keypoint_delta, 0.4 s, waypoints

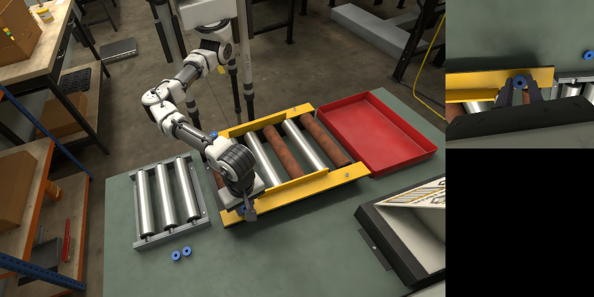R -32 648 315, 0 100 0, -89 0 -45, 27. Base. Camera 768, -11 76 64, 99 15 0

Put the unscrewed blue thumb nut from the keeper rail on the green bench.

R500490500495500498505500502
